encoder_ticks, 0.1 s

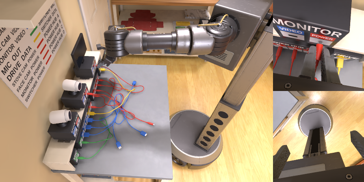R joints 141 23 -80 131 -74 54 -149, 292 -121 513, 0 0 -100, 0 -100 0, 110. L joints 89 40 -113 94 -64 -44 -4, 638 394 150, 55 37 -75, 55 -84 -1, 11. Torso joints 891. Base. Camera -53 916 924, 39 -50 -78, -80 -60 -1
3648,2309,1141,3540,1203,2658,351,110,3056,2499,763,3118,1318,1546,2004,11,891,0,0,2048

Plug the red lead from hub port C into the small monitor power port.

3646,2304,1135,3532,1200,2655,343,110,3054,2499,762,3088,1348,1552,1967,0,891,0,0,2048
